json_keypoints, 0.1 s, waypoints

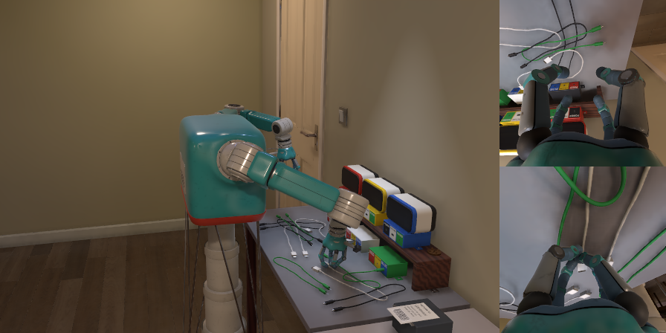R 371 -142 18, -7 9 -99, -98 20 8, 14, tips 0 -9 122, -8 0 119, 0 19 122, -20 0 123. L 352 330 217, 15 -1 -99, -61 78 -10, 55, tips 0 34 123, 34 0 123, 0 -34 123, -34 0 123. Base. Camera -229 -1583 816, 20 94 -27, 98 -21 -1
{"right": {"points": [378.8, -152.5, 137.3, 387.5, -145.2, 16.6, 354.0, -138.4, 19.5], "thumb": [0.0, -9.2, 122.5], "index": [-7.5, 0.0, 118.9], "middle": [0.0, 18.6, 122.1], "ring": [-20.0, 0.0, 122.5]}, "left": {"points": [334.7, 332.0, 335.7, 329.4, 359.4, 213.1, 375.3, 301.0, 220.8], "thumb": [0.0, 34.2, 122.7], "index": [34.0, 0.0, 122.8], "middle": [0.0, -33.9, 123.5], "ring": [-34.2, 0.0, 123.4]}, "base": [0.0, 0.0, 0.000]}

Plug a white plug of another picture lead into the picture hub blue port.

{"right": {"points": [378.8, -154.3, 138.7, 405.9, -149.9, 16.4, 335.6, -134.9, 22.7], "thumb": [0.0, -34.6, 123.5], "index": [33.3, 0.0, 123.6], "middle": [0.0, 36.1, 122.8], "ring": [-36.1, 0.0, 123.3]}, "left": {"points": [334.4, 331.9, 335.8, 329.1, 359.2, 213.3, 374.8, 301.1, 220.9], "thumb": [0.0, 35.1, 122.5], "index": [34.5, 0.0, 122.8], "middle": [0.0, -34.4, 123.4], "ring": [-34.2, 0.0, 123.3]}, "base": [0.3, 0.0, 0.001]}
